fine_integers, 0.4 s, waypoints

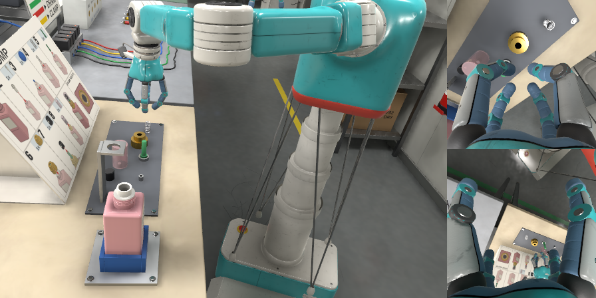R 282 -5 358, 0 0 -100, 0 100 0, 126, tips 0 -73 123, 72 0 123, 0 72 123, -72 0 123. L 466 316 133, 0 -1 -100, 32 -95 0, 27, tips 0 20 123, 20 0 123, 0 -21 123, -21 0 123. Base. Camera 136 1101 591, 12 -82 -56, -96 -24 14
28183,-470,35837,1,-31402,4,12610,0,-7255,12322,7237,0,12328,0,7237,12328,-7237,0,12328,46583,31556,13296,30947,5105,-47,2737,0,2019,12348,1972,0,12268,0,-2059,12297,-2060,0,12320,0,0,0

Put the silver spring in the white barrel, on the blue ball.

28174,-471,35838,2,-31406,-3,12610,0,-7253,12323,7235,0,12329,0,7235,12329,-7235,0,12329,48731,24753,8412,30919,5102,-1,2754,0,1961,12296,2005,0,12281,0,-1989,12254,-2028,0,12315,-15,0,2
